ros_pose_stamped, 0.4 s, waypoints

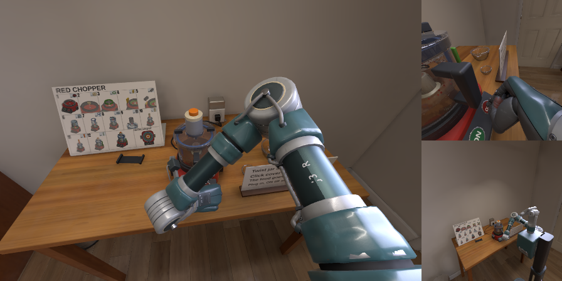R 449 -50 54, 66 -5 -75, -7 -100 0, 0, tips 21 44 80, 17 46 124, 6 43 75, -10 40 67, -22 39 60. Base. Camera 133 -14 556, 74 -11 -67, -15 -99 0
pose: {position: {x: 0.4495, y: -0.0505, z: 0.0543}, orientation: {x: 0.936, y: -0.034, z: 0.351, w: 0.013}}
gripper: {position: 0.0000}
thumb: {thumb_x: 0.0211, thumb_y: 0.0440, thumb_z: 0.0803}
index: {index_x: 0.0175, index_y: 0.0463, index_z: 0.1240}
middle: {middle_x: 0.0061, middle_y: 0.0435, middle_z: 0.0745}
ring: {ring_x: -0.0104, ring_y: 0.0401, ring_z: 0.0667}
little: {little_x: -0.0223, little_y: 0.0391, little_z: 0.0599}
base: {forward: 0.0000, left: 0.0000, turn_left: 0.000}

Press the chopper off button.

pose: {position: {x: 0.4475, y: -0.0502, z: 0.0543}, orientation: {x: 0.937, y: -0.034, z: 0.348, w: 0.012}}
thumb: {thumb_x: 0.0219, thumb_y: 0.0442, thumb_z: 0.0804}
index: {index_x: 0.0165, index_y: 0.0493, index_z: 0.1250}
middle: {middle_x: 0.0062, middle_y: 0.0434, middle_z: 0.0746}
ring: {ring_x: -0.0104, ring_y: 0.0401, ring_z: 0.0666}
little: {little_x: -0.0222, little_y: 0.0384, little_z: 0.0604}
base: {forward: 0.0010, left: -0.0007, turn_left: 0.000}
